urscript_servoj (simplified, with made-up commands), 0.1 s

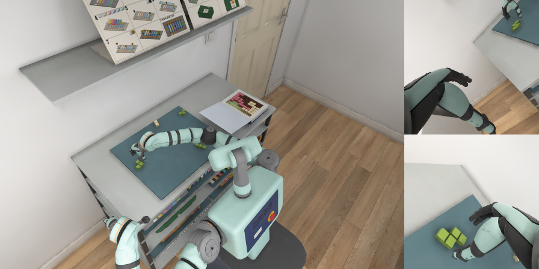R joints 109 14 -63 56 83 -95 86, 651 115 72, 0 0 -100, 99 15 -1, 61, tips 13 3 105, 18 75 105, 3 76 106. L joints -28 84 89 129 138 -118 74, 338 420 196, 0 0 -100, -100 -10 0, 81, tips 13 10 103, 18 -89 104, 3 -90 105. Torso joints 135. Base. Camera -112 500 1134, 44 -51 -74, -73 -68 3
right: servoj([1.9036, 0.2386, -1.0942, 0.9861, 1.4460, -1.6496, 1.4924])
right: rq_move(63)
right: set_thumb([0.013, 0.003, 0.105])
right: set_index([0.018, 0.075, 0.105])
right: set_middle([0.003, 0.076, 0.106])
left: servoj([-0.4943, 1.4654, 1.5590, 2.2429, 2.4085, -2.0532, 1.2902])
left: rq_move(0)
left: set_thumb([0.013, 0.010, 0.103])
left: set_index([0.018, -0.089, 0.104])
left: set_middle([0.003, -0.090, 0.105])
set_torso([0.135])
set_base([0.000, 0.000, 0.0000])

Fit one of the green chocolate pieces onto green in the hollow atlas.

right: servoj([1.8868, 0.2259, -1.0990, 0.9766, 1.4192, -1.6126, 1.4720])
right: rq_move(62)
right: set_thumb([0.013, 0.002, 0.105])
right: set_index([0.018, 0.076, 0.105])
left: servoj([-0.4944, 1.4659, 1.5597, 2.2433, 2.4093, -2.0530, 1.2910])
set_base([0.000, 0.000, 0.0002])
